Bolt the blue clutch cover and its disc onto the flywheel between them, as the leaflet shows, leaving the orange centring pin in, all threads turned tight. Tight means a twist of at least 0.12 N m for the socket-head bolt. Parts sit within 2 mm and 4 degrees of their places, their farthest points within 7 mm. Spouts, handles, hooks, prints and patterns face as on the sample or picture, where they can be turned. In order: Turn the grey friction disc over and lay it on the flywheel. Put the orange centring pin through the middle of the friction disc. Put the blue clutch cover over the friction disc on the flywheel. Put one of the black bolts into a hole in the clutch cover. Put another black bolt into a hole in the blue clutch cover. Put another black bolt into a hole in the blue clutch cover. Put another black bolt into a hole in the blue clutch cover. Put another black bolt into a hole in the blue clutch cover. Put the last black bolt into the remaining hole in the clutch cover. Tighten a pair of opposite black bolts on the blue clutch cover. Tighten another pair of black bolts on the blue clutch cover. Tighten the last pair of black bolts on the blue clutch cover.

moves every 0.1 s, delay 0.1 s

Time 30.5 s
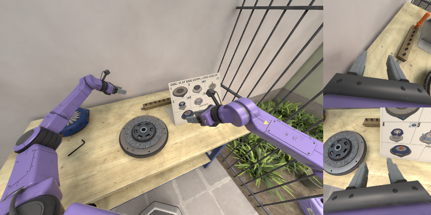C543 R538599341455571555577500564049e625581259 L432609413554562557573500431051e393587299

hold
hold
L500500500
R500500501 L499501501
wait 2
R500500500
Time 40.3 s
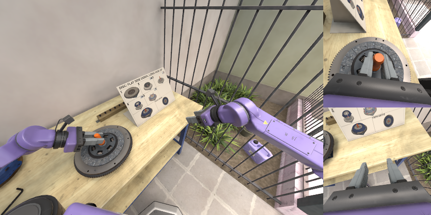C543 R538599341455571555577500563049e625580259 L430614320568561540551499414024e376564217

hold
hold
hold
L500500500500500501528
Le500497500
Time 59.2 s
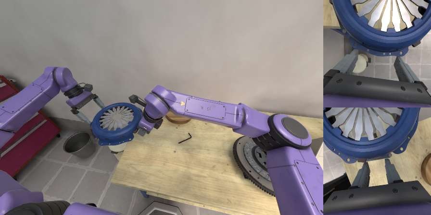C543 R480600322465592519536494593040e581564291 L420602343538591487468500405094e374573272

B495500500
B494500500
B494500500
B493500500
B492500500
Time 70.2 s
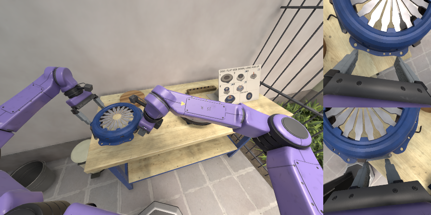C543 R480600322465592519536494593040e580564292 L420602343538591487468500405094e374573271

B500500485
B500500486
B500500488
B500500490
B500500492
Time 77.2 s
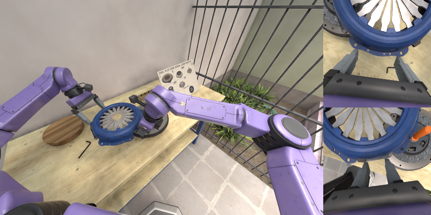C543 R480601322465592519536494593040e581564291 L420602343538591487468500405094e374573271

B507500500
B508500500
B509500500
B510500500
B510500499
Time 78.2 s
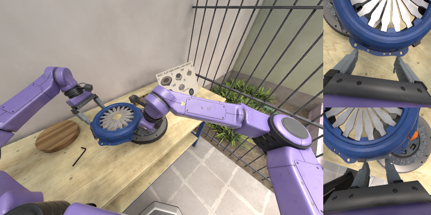C543 R480600322465592519536494593040e581564291 L420602343538591487468500405094e374573272

B511500500
B510500500
B509500500
B509500500
B509500500
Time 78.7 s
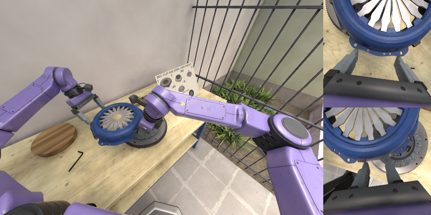C543 R480600322465592519536494593040e581564291 L420602343538591487468500405094e374573272

B508500500
B508500500
B507500500
B506500500
B504500500
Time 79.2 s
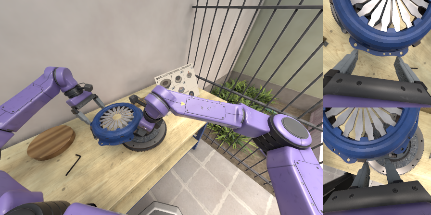C543 R480600322465592519536494593040e581564291 L420602343538591487468500405094e374573272

B504500500
hold
B502500500
hold
hold
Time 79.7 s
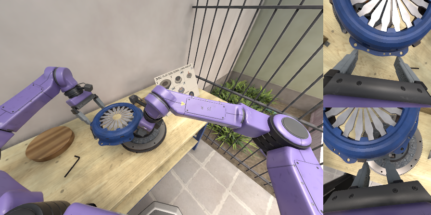C543 R480600322465592519536494593040e581564291 L420602343538591487468500405094e374573272

B501500500
hold
B502500500
B503500500
B504500500
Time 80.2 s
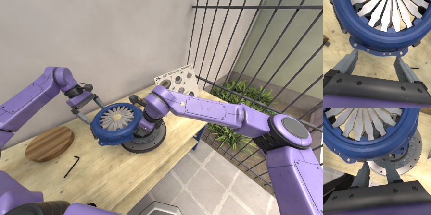C543 R480600322465592519536494593040e581564291 L420602343538591487468500405094e374573272

B504500500
B505500500
B505500500
B505500500
B505500500
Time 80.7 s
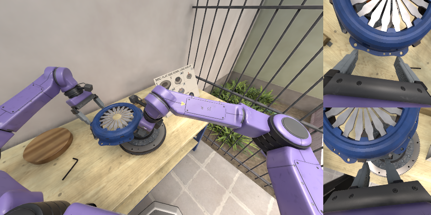C543 R480600322465592519536494593040e581564291 L420602343538591487468500405094e374573272

B505500500
B505500500
B505500500
B505500500
B504500500
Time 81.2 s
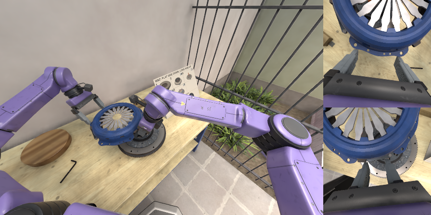C543 R480600322465592519536494593040e581564291 L420602343538591487468500405094e374573272

B504500500
B503500500
B503500500
hold
hold
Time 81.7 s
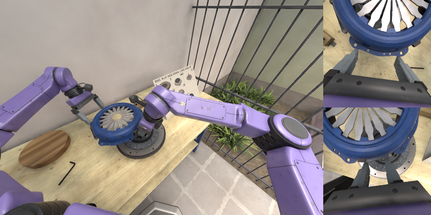C543 R480600322465592519536494593040e581564291 L420602343538591487468500405094e374573272

hold
hold
hold
hold
R500493502 L521492495
R509493503 L530492496
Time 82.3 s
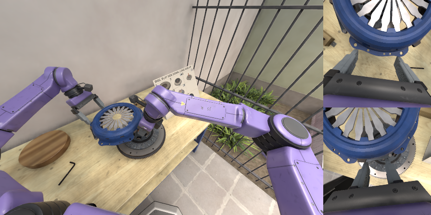C543 R480600322465592519536494593040e581564292 L420602343538591487468500405094e374573272

R523494505 L543493499
R533495507 L553493500
R536496508 L556495501
R533498508 L554497500
R525499506502499504500 L545498499
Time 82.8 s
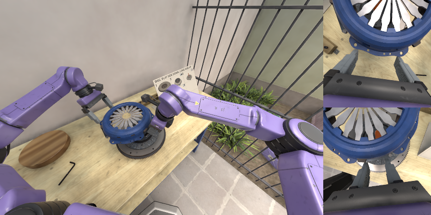C543 R492601325464591519536494593040e591565288 L432602345539591487468500405094e377572278

R516499504 L536498497500500495500
R505497502 L526496495
R498495500
hold
hold
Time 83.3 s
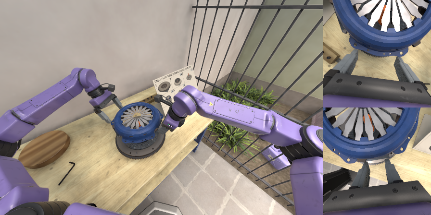C543 R502603326464591519535494593040e599567284 L441604347539591487468500405094e379572282

hold
R491495499 L512495493
R491499499 L512499493
R491506499 L511506493
R491513499 L511512493
R491519499 L511518493
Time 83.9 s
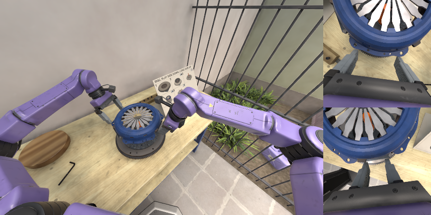C543 R502605326464591519536494593040e599568285 L441606347539591487468500405094e379572282

R491522499 L512521493
R492524499 L512523493
R492524499 L512523493
R491522499 L512522493
R491519499 L512519493
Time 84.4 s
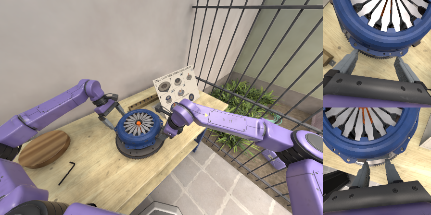C543 R502617326464591519536494593040e600574285 L441618347539591488468501405094e378575281

R491512499 L512513493
R492507499 L512507493
Re500509500
L512495493
R491493500
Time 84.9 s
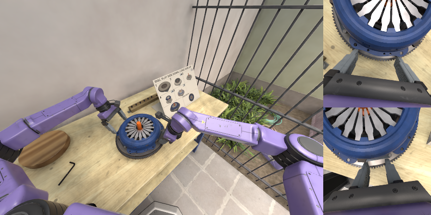C543 R502626326465591519536494593040e600578284 L441627347539591487468500405094e378576280

hold
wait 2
R492492500 L513492495
R492494501 L513494495
R492496501 L513496495
R491498500 L512498494
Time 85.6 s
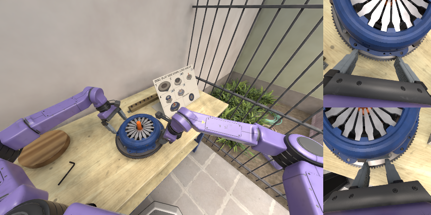C543 R502626326465592519536494593040e600578284 L441627347539591487468500405094e378576281

R493498499 L510498495
R495498499 L509498495
R497498498 L507497496
R500499497 L504498497
R502499497 L502498498
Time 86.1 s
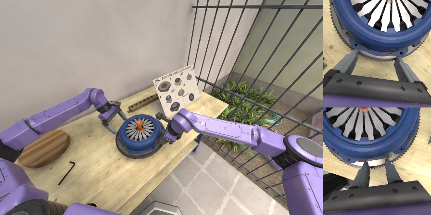C543 R502627327463591520535494593040e601579284 L441628347540591487468501405094e378576281

R505499496 L499497499
R508497495 L495496500
R510495495 L493495501
L494494501
hold
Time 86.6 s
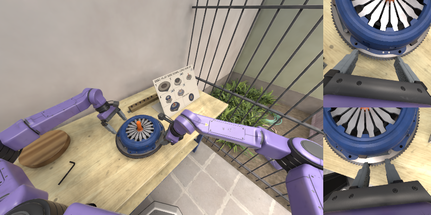C543 R504627326461590520535494593040e603580283 L440628348542590487468501405093e378577281

hold
hold
hold
hold
hold
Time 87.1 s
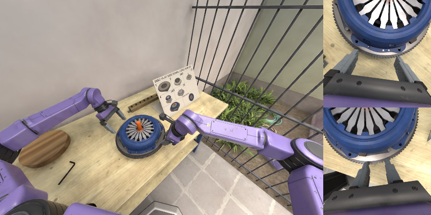C543 R505626326461590521535494593040e604580283 L439627348542590487468502405093e377576281

R500490500 L500490500
R501480501 L501481502
R504471506500499503500 L502475510500498501500
R509469514501498506500 L504478520500495502500
R517469529502497510500 L507487536500492504500
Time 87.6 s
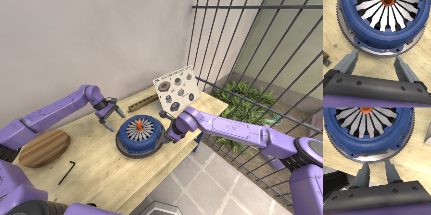C543 R505621326460590521535494593040e604577283 L439622349542590487469501405093e378576281

R524471541502496512492 L511496550500490505460e525499537
R529474550502496514500e511511491 L512504558500489505460e531501541
R531477553502496515500 L513510560501488505460e536503542
R532480554502496515500 L512514561501488505479
R533481554503496515500 L512515560501488505500
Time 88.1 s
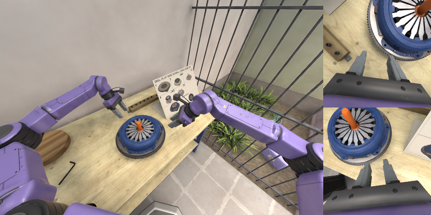C543 R514610342445581520531497595032e609580279 L443621369538592492482499402042e388575296

R532483552503496514500 L511515557501488505500
R530484548503496513500 L510514553501489505500
R524486539502497511500 L508511545502490504500
R518488530502498508500 L506508535502492503500
R510492518502499505500 L504504522
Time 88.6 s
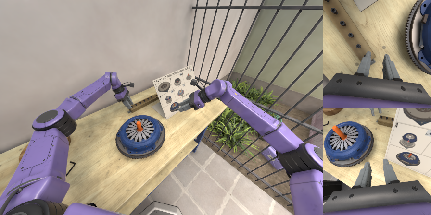C543 R527603363429568518525500597032e606582281 L447627392533594498498499400032e409576311

R505495508
hold
hold
hold
hold
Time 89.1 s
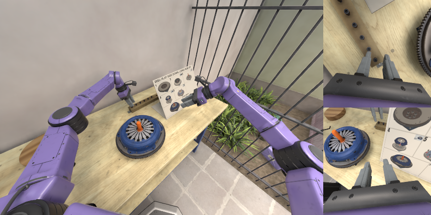C543 R530601368426564519524500597032e604582282 L449628398531595501502500400032e417576314

L499508500500500500491
L499515501
L499518501
L500515501
L500509500
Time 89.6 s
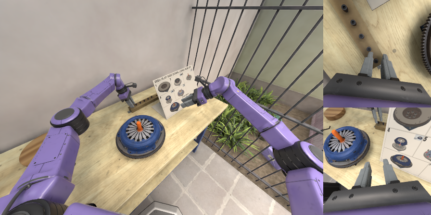C543 R530601368426564519524500597032e604582282 L448633398531595501502500400023e417578314

hold
hold
hold
L500500500500500501477
hold
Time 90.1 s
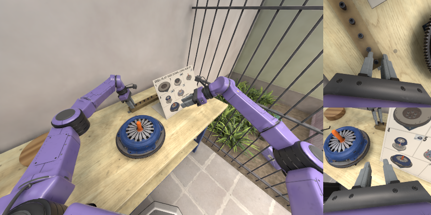C543 R530601368426564519524500597032e604582282 L448634398531595501502500400023e417579315

hold
hold
hold
hold
hold
